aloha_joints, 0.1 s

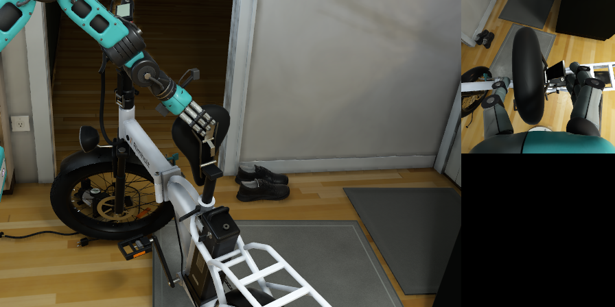R joints -10 36 107 -6 -8 85, 636 141 989, 68 22 -70, 30 -95 -1, 90, tips 0 -53 124, 19 52 124, 0 52 124, -19 53 124. Camera 368 -1162 1612, 24 85 -48, 97 -22 9
[-0.178, 0.634, 1.862, -0.098, -0.144, 1.476, 0.85, 0.000, -0.053, 0.124, 0.019, 0.052, 0.124, 0.000, 0.052, 0.124, -0.019, 0.053, 0.124]

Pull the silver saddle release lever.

[-0.183, 0.667, 1.824, -0.094, -0.142, 1.480, 0.83, 0.000, -0.053, 0.123, 0.019, 0.053, 0.124, 0.000, 0.052, 0.124, -0.019, 0.053, 0.124]
